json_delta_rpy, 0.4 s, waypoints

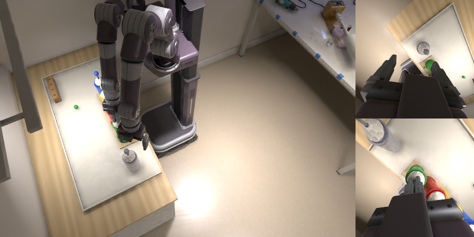R 372 246 1035, 17 22 -96, 81 -59 1, 7. L 345 459 1161, 12 11 -99, 69 -72 1, 94. Base. Camera 362 883 2101, -22 -42 -88, -89 46 0

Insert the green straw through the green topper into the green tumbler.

{"right": {"position": {"x": 0.0, "y": -0.1, "z": 0.4}, "rotation": {"roll": 0.2, "pitch": 0.4, "yaw": 0.0}, "grip": 0.26}, "left": {"position": {"x": -0.2, "y": -0.1, "z": 0.1}}}
